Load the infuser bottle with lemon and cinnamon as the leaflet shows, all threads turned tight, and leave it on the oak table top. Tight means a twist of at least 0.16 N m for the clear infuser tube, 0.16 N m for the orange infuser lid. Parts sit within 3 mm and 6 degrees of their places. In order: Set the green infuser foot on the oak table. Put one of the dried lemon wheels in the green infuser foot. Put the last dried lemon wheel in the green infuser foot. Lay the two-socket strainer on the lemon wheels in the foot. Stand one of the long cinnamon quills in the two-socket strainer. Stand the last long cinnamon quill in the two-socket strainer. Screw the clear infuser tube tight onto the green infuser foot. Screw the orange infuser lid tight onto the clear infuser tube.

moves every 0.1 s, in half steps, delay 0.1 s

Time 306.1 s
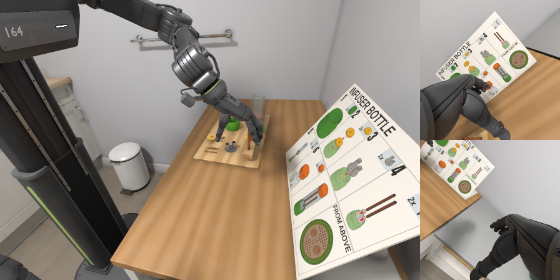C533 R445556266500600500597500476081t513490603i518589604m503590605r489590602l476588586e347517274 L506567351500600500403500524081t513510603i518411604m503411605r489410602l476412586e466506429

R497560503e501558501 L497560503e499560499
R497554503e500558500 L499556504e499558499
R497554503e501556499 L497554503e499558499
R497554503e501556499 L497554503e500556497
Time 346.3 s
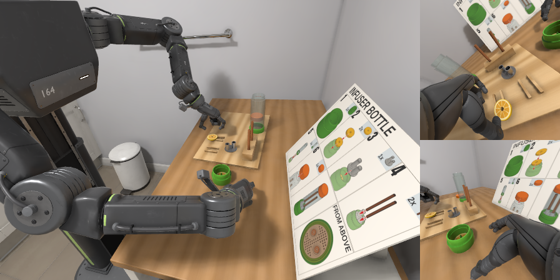C533 R501605347471570566592500540081t513492604i520586605m505586605r492534555l482533550e420559307 L490600424500600500401500514034t512493593i512429593m505463562r491466555l482466549e450514488

L496524499500514500500
L496540499500518500500
L496548502500516500500
L497544500
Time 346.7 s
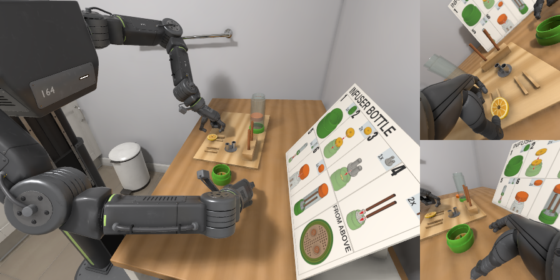C533 R501605347471570566592500540081t513492604i520586605m505586605r492534555l482533550e420559307 L490604423500600500402500521033t512492592i512429593m505463562r491466555l482466549e450515488

L497538500
L496524499
hold
hold
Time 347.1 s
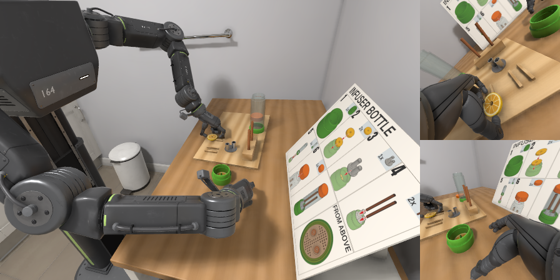C533 R501605347471570566592500540081t513492604i520586605m505586605r492534555l482533550e420559307 L490610424500600500403500524033t512492592i512429593m505463562r491466555l482466549e451519487

hold
hold
Lt501495499i501505499l501501501
L499498499
hold
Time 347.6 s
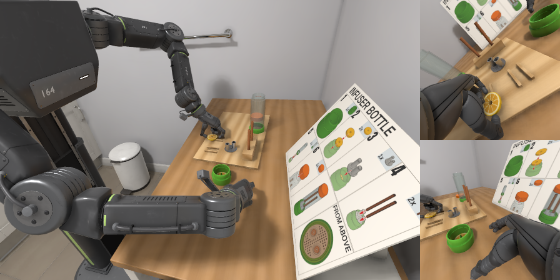C533 R501605347471570566592500540081t513492604i520586605m505586605r492534555l482533550e420559307 L489610424500600500403500524029t513489591i513432592m505463562r491466556l482467549e451519486

Lt500495499i500504499
Li500505500
Lt500501500i500501500
Lt500499500i500503499r500500499
